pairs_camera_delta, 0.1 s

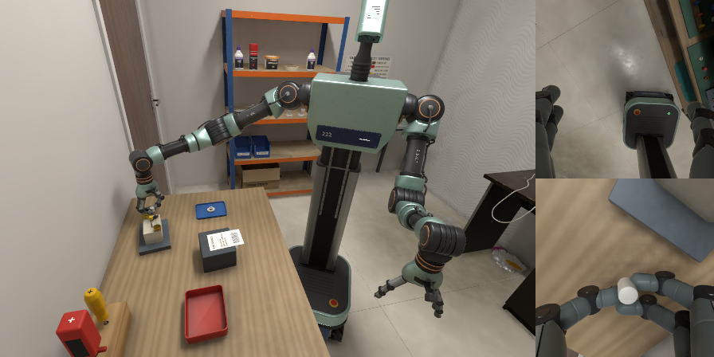R -479 136 1078, -4 86 51, -54 41 -73, 0, tips 0 -10 128, 12 13 132, -12 -1 127. L 385 338 714, -5 85 52, -96 -18 21, 126, tips 0 75 145, 12 -74 147, -12 -74 147. Base. Camera 724, 5 -85 -52

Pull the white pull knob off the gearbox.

R: position x=-1 y=+12 z=+10 rotation rx=+0.1 ry=-0.1 rz=+0.2 thumb thumb_x=+0 thumb_y=+9 thumb_z=-5 index index_x=+0 index_y=-16 index_z=-9 middle middle_x=+0 middle_y=-2 middle_z=-1 | L: position x=+0 y=+0 z=+0 rotation rx=+0.0 ry=+0.0 rz=+0.1 | base forward=+0 left=+0 turn_left=+0.0
